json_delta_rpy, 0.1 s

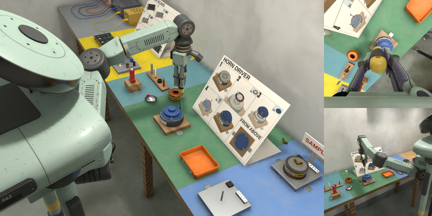R 754 167 230, 1 0 -100, -92 -39 -1, 31. Base. Camera -5 -594 924, 51 60 -62, 76 -65 0

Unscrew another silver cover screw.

{"arm": {"position": {"x": 0.3, "y": -0.2, "z": 0.1}, "rotation": {"roll": 0.0, "pitch": 0.0, "yaw": 12.8}, "grip": 0.00}}
